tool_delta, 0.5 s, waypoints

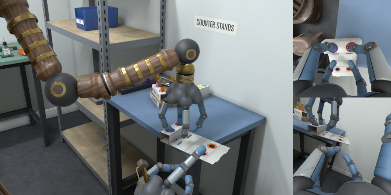R 110 564 695, 66 0 75, 67 46 -59, 20, tips 0 -20 179, 146 0 157, 0 19 178, -146 0 158. L 129 517 898, 0 100 0, -2 0 100, 65, tips 0 42 179, 42 0 179, 0 -42 179, -42 0 179. Base. Camera 1366, 0 40 91, 100 0 0

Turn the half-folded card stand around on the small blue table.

R504514524499500549499t500500500i500500501m500499500r500500500 L500503493501499521499t500500500i501500500m500500500r500500500 B500500500
